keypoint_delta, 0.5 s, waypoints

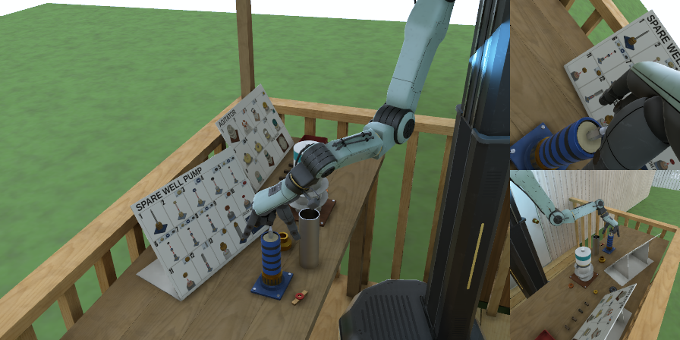R 7 816 1068, 0 100 9, -100 0 9, 81, tips 19 -12 148, 19 125 148, 8 51 86, -13 48 80. Base. Camera 994, -2 50 87, 100 4 0

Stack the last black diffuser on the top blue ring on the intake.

R495438512476499505529501497t500520501i500482502m500502504r500500501 B500500500
